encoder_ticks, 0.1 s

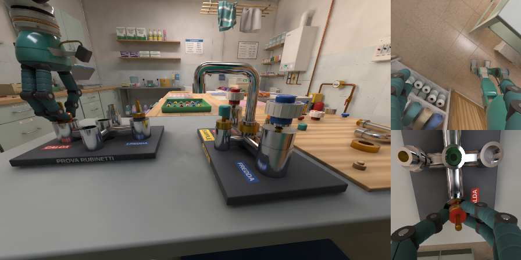R joints 118 30 -90 58 -72 84 83, 590 -14 941, -2 2 -100, -84 54 3, 15, tips 0 -17 145, 12 15 146, -12 17 146. L joints 100 118 -49 124 -56 106 -51, 301 380 1116, 0 0 -100, 0 -100 0, 126, tips 0 75 145, 12 -74 147, -12 -74 147. Torso joints 432. Base. Head -38 20. Camera 177 -58 1009, 74 -58 -34, -62 -79 0
3391,2392,1026,2709,1233,3003,2997,15,0,-17,145,12,15,146,-12,17,146,3187,3386,1492,3455,1416,3252,1469,126,0,75,145,12,-74,147,-12,-74,147,432,0,0,2048,1615,2275

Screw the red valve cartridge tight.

3404,2404,1003,2735,1250,2978,3342,0,0,20,121,12,-14,131,-12,-14,130,3187,3388,1491,3455,1416,3251,1468,126,0,75,145,12,-74,147,-12,-74,147,432,0,0,2048,1616,2275
